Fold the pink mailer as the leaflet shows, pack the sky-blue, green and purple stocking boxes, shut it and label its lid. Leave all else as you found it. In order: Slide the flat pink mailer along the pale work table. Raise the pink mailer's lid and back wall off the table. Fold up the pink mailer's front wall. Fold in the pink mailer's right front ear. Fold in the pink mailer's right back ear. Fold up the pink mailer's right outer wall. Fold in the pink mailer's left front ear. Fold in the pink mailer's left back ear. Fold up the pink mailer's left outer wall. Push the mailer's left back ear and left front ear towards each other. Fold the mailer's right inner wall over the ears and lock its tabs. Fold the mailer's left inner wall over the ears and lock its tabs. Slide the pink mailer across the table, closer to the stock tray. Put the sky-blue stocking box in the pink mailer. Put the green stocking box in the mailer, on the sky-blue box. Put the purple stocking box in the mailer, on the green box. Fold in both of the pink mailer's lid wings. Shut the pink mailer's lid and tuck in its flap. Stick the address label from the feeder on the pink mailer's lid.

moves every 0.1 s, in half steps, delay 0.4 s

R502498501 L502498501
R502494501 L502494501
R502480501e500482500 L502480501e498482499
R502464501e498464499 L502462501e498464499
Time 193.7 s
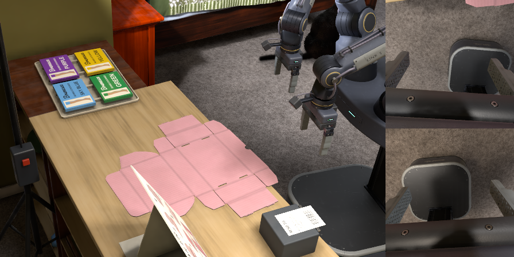C537 R587759658500600500471500596110e615643704 L592745559500600500472500596110e658645569

R502450501e500454500 L502450501e500454500
R502446501e504454505 L502446501e502454501
R502450501e503458502 L502450501e502458501
R500458500e498460499 L502458501e498460499
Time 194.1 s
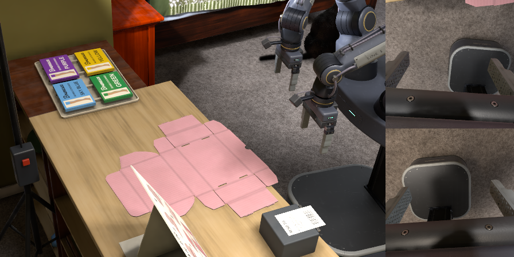C537 R587755658500600500471500596110e615639704 L592741559500600500472500596110e658641569

R500468500e492462493 L502466501e494460499
R502482501e491472492 L502480501e492470498
hold
hold
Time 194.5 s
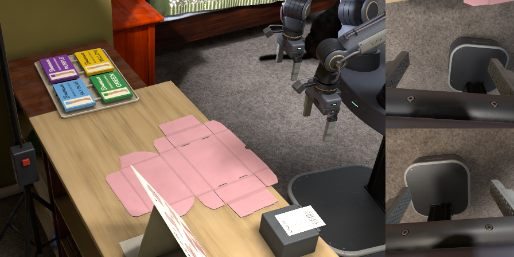C537 R587745658500600500471500596110e616630705 L592731559500600500472500596110e659632569

hold
hold
hold
B503496503
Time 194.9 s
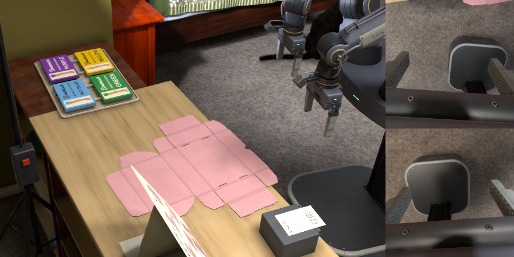C537 R587743658500600500471500596110e615626703 L592729559500600500472500596110e658629569

B509486510
B517474520
R496500507 B525463528
B531456535
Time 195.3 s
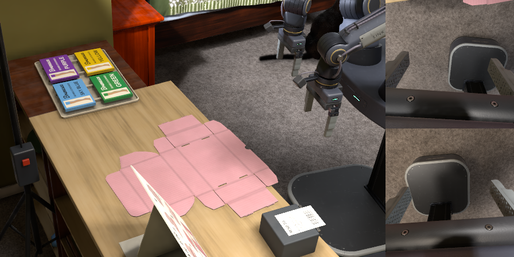C537 R587743658500600500471500596110e614626704 L592728559500600500472500596110e658629569

B534451538
B536449540
B534451538
B530458534
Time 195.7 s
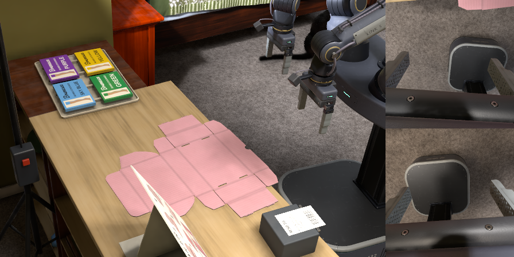C537 R574743662500600500464500593110e598626709 L586728563500600500465500594110e651629578

B524466527
B516476519
B507488509
hold
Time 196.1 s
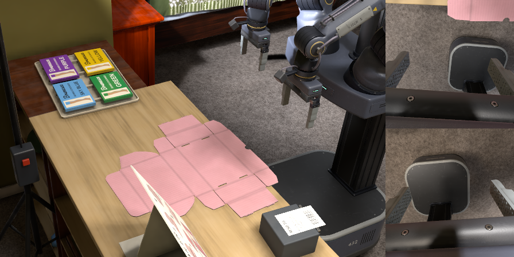C537 R554743665500600500454500589110e573626715 L577728568500600500454500589110e640629590

hold
hold
hold
hold
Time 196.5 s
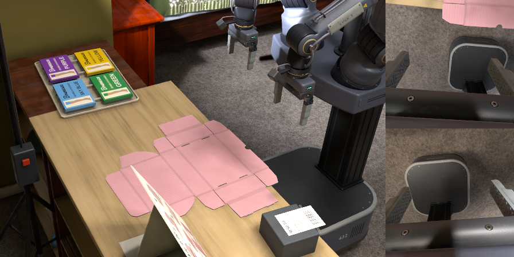C537 R548743666500600500451500587110e565626716 L574728570500600500451500587110e637628594

hold
hold
R464516478498500503469 L474528481497500505463
R426534451495498509460 L447558460494498510460
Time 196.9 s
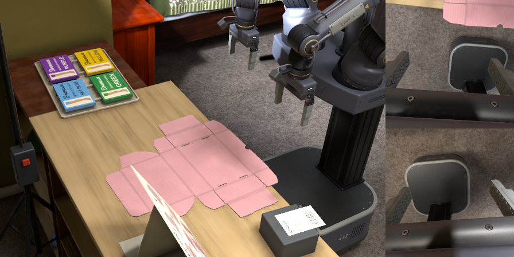C537 R548743665500600500451500587110e565626716 L575728569500600500451500587110e637629594

R407546438494498510460 L431576447494498510460
R408544439494498510460 L433574448493498512500
R410542440493500512460 L435572449492498514460
R412540441493498512460 L434570451492498514460
R411542442493498512460 L434570451492498514460
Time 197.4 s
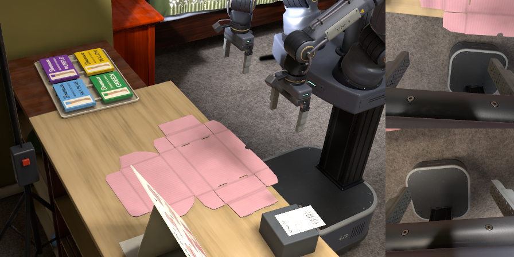C537 R539747659497600498450500587110e558631707 L567736564496600498451500587110e627634589

R407542440494498510460 L434570451492498514460
R408542439493498512460 L433570448492498514460
R408542439491498511460 L432572450492498514460
R410542440491500511470 L434570451492498514463
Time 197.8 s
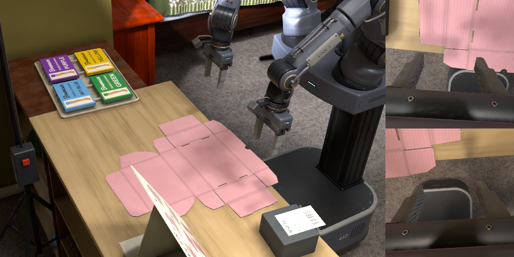C537 R520757646489599494450500586066e549642695 L553752553488599493450500586070e615646582

R409540441494500510500 L436564455493498512500
R412540441494498510500 L461540471
R417538444493498512500 L485512489498500503500
R446524465
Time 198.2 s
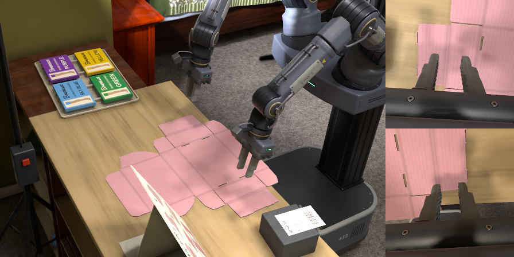C537 R500766633482598489449500586009e541656686 L539768542479597488448500586016e604662576

hold
hold
hold
hold
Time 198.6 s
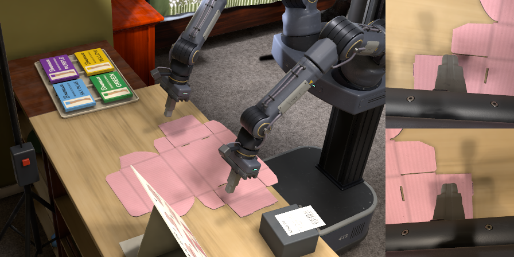C537 R483775621476596486448500585000e536672679 L532775537475596486448499585000e601669574

hold
L502498504
R502496501 L502496504
hold
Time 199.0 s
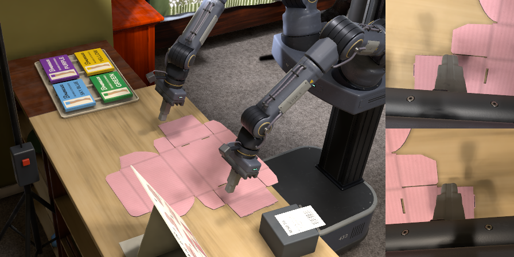C537 R482775620475596485448500585000e536672679 L532775537475596485448499585000e601669574

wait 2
R493542492 L490540485
R486580480500502500500 L483578470497502501500
R488576484 L488576477
R496536495 L495536493
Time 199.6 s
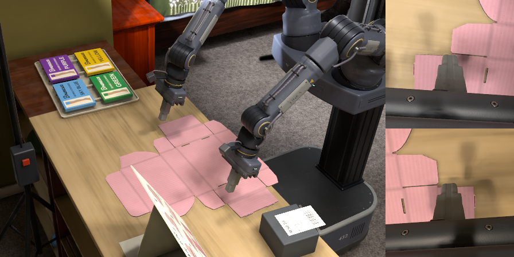C537 R482775620475596485448500585000e536672679 L532775537475596485448499585000e601669574

R501516503 L501516503
R502516504 L501516503500500500500
R502512501 L502512501
hold
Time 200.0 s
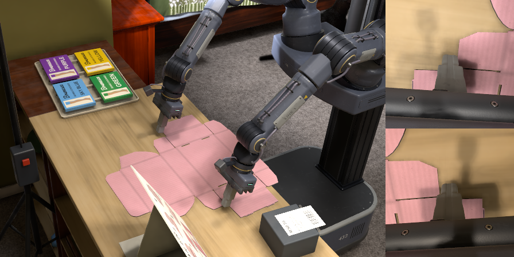C537 R479788617475596486449500586000e534684675 L530788532475596485449500586000e597681572

hold
R512506511 L506504513
R521500524500502500500 L513500526500502500500
R525500544501504498500e494468522 L514500545
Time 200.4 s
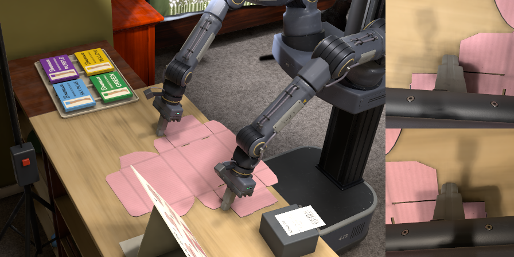C537 R480789617474596485449500586000e534686675 L530788533475596485449500586000e597683572

R523500557501504498500 L508500555501504498500
R516500562500504500500 L502500561501504498500
R512500560500504500500 L500500560503504499500
R511500561501504498500 L500500557502504501500
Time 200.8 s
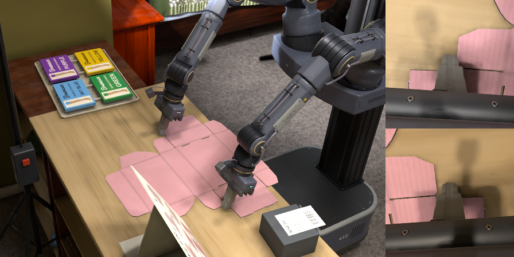C537 R482789621474596485450500586000e534681676 L531788536474595484449500586000e597679573

R513500562501504498500 L501500556500504500500
R513500562500504500500 L499500559500504500500
R512500560500504500500 L501500556503504499500
R509500549 L500500544503504499500
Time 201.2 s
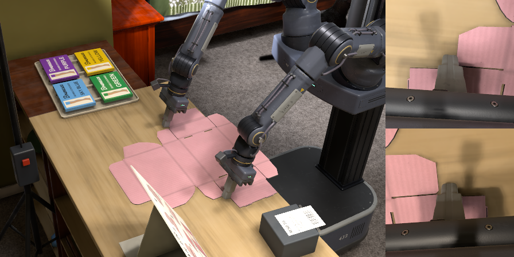C537 R485789634474596486452500588000e533674682 L531788548474595486452500588000e595674577

R506500533503502499500 L501500531
R504500518 L499500518
hold
hold
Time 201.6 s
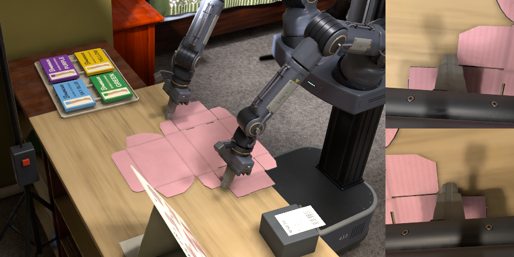C537 R487789644474596486454501589000e533669687 L531788557474596486454500589000e592671583

hold
R500496500 L502494504
R492474498496502500500 L501474510504500505500
R483452493489504499500 L503452520509500508500
R475454488477508496500 L512454539520498514500
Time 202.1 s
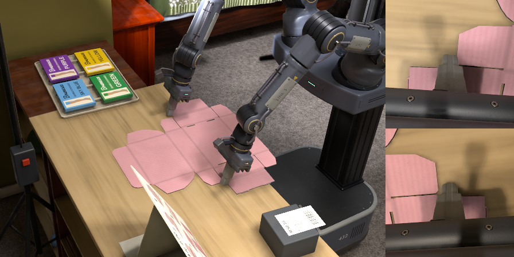C537 R487789646474596487455500589000e533668687 L531789559474596487455500589000e591670584

R469476485468512491500 L518472561529498519500
R469492485465514489500 L522482570534496521500
R477500484466514487500 L523480573533496523500
R481504485466514483500 L529482583529494526500
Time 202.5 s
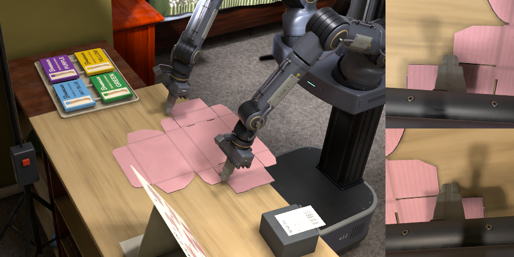C537 R485783645475595483457505590000e532665694 L531782562471595491455494589000e597664581

R483506486467514481500 L531488596523492529500
R483506486466514483500 L532496606515488529500
R486506485468514484500 L531502607506486526500
R483504486466514483500 L528514608492486518500
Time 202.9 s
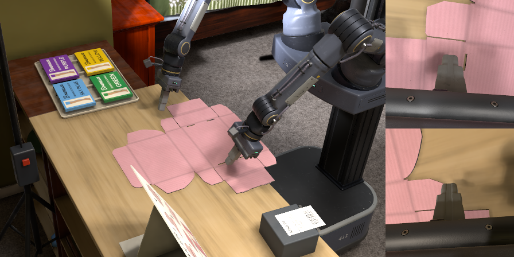C537 R479782641481590460469533589000e524674710 L537778579454588513456464582000e611664569

R483504486466514483500 L523524598480490511500
R482504487466514483500 L515532571475492504500
R484504484466514483500 L512538544478494499500
R484502484468514484500 L506540522487498499500
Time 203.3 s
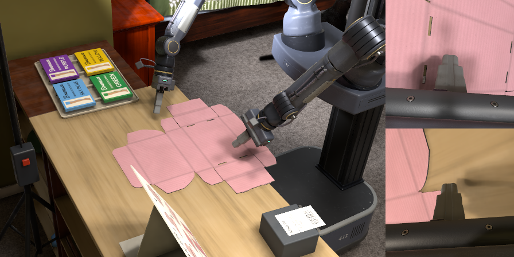C537 R475783638487582444482554582000e520689723 L542778599439578513456452576000e608664572

R483502486468514484500 L503536506
R483502486467514481500 L500522500
R484504488470512483500
R491500492480508491500 L500500500
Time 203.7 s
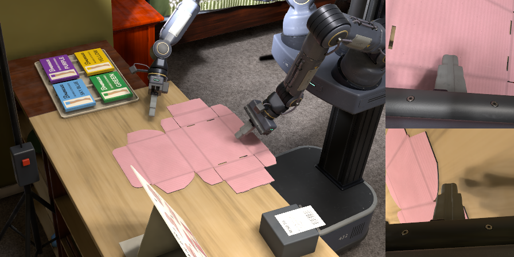C537 R471784635490566425500575566000e519705731 L545787613437577498453464581000e590668587

L502500501500500500500
hold
L500500500
hold
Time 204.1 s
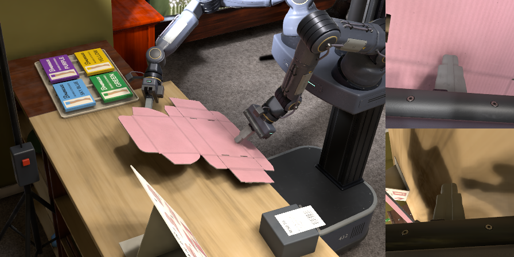C537 R467785633490551414514586549000e521719734 L545790613436577497453464581000e589671586

hold
R503498499
R504498498 L500500500
hold
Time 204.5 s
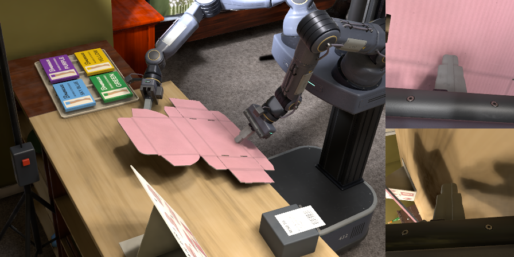C537 R467785633489550414514586549000e522720734 L545790613437577497453465581000e588671586

hold
hold
R501498478
R500498456
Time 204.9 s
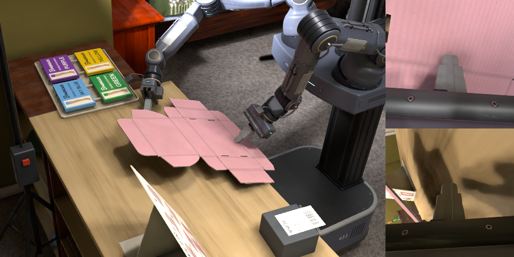C537 R468785632489550414514586549000e521720734 L545790613437577497453464581000e589671586

R502498444
R500498447
R500498447
R501496450
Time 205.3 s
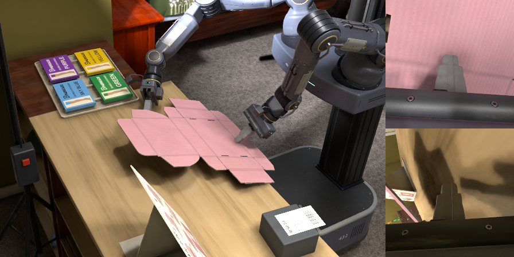C537 R468785628490550414514586549000e521720730 L545790613437577497453464581000e589671586

R502490469 L500496500
R502484488 L500488500
L498472499
L491456495
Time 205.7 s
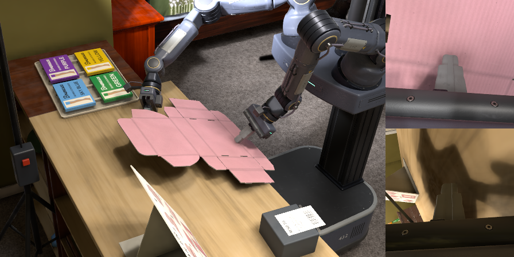C537 R467785617490550414514586549000e521721720 L545790613437577497453464581000e589671586

L468454484497500505500
L441458471495498509500
R502498501 L423474461496498511500
L419488461495498513500
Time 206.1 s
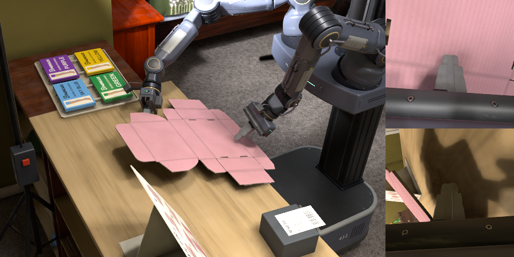C537 R467783615489550414514586549000e520719719 L543783612436577497454464581000e591666587

L447516472
L476538489498500503500
L497544498499500502500
L502540501
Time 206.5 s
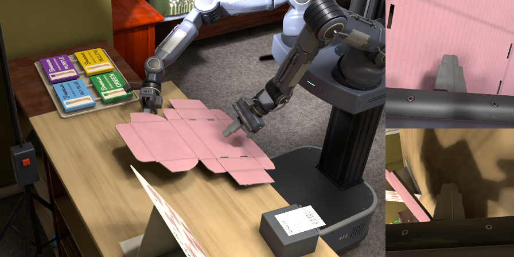C537 R467783615489550414514586549000e520719719 L529779605431572494455464582000e591664588

L505528503
hold
L506510501
hold
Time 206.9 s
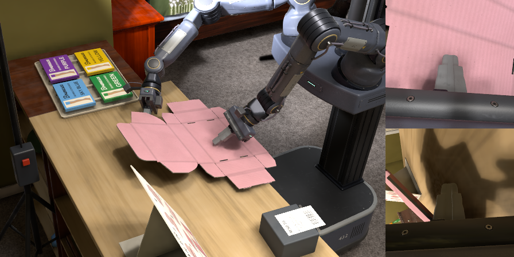C537 R467783615489550414514586549000e520720719 L525786603429570493456464582000e588672587

R504492500501500498500
R515470497502494492500
R530444496502490485500
R541432500505486480500e492448507
R548436509506486478500e492448509
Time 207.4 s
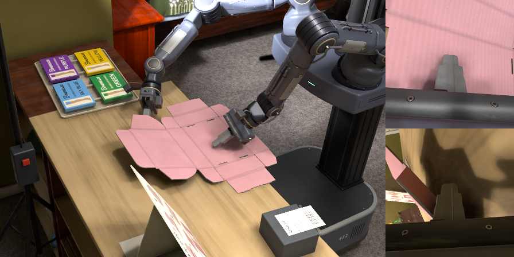C537 R467783615490550414514586549000e520719719 L525787603429570493456464582000e588673586

R552440514505484475500
R559446517507484472500
R560458520508484470500
R563464519508482470500
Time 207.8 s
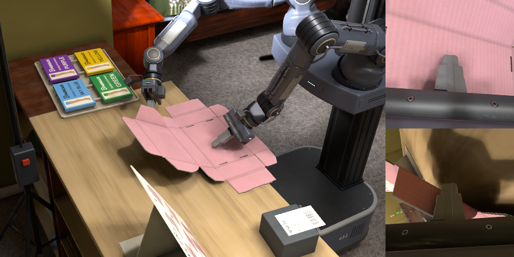C537 R474771616503553416521582553000e519709721 L525787603429570493456464582000e588673586

R570474523508482470500
R574482528507482472500
R576490532507486476500
R575496531504490484500
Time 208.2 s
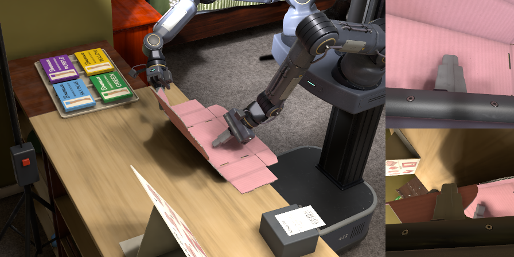C537 R486762620524555420531574560000e519700723 L525787603429570493456464582000e588673586

R572506532
R560510527499498497500e507496545
R510502503e499514506
R455492474
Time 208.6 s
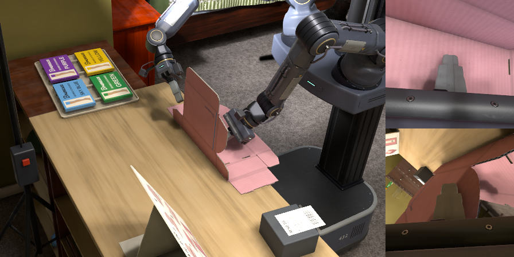C537 R500760627540554426536565567000e519695728 L525787603429570493456464582000e588673586

R424494459499504506500
R423500461497508514500
R427508466493514524500
R430516469492518530500
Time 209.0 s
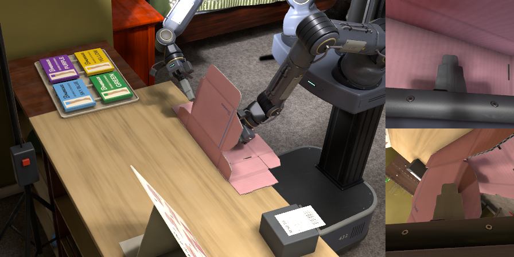C537 R501760627541553426536565567000e519696730 L525787603429570493456464582000e588673586

R431526472490520534500
R434534479490518534500
R434536499491518532500
R434532527494514527500
